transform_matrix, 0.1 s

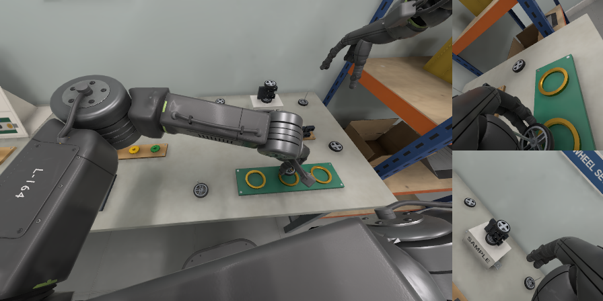R 420 -384 1039, 0 0 -100, 100 0 0, 81, tips 13 -11 103, 20 89 104, 5 90 105, -8 33 56, -18 32 51. L 294 -249 853, 0 0 -100, -34 94 0, 37, tips 13 -12 105, 20 -62 105, 5 -62 105, -8 -36 47, -18 -35 43. Base. Camera 124 -21 1222, 59 -15 -80, -25 -97 0
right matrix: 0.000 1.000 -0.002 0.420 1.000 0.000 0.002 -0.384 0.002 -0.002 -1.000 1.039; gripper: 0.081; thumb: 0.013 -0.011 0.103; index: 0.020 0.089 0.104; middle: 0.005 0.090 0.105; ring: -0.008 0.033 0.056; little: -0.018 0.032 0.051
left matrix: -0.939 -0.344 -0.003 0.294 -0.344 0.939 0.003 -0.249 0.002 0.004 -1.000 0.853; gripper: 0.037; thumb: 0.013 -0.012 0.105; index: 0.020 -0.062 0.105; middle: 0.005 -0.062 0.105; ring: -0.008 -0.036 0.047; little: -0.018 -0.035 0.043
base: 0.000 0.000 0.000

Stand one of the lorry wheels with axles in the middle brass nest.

right matrix: 0.000 1.000 0.000 0.420 1.000 0.000 0.002 -0.384 0.002 0.000 -1.000 1.039; thumb: 0.013 -0.010 0.103; ring: -0.009 0.034 0.055; little: -0.017 0.032 0.051
left matrix: -0.946 -0.324 -0.005 0.283 -0.324 0.946 -0.002 -0.255 0.005 -0.001 -1.000 0.848; gripper: 0.022; thumb: 0.014 -0.026 0.102; index: 0.019 -0.054 0.104; middle: 0.005 -0.056 0.103; ring: -0.009 -0.035 0.047
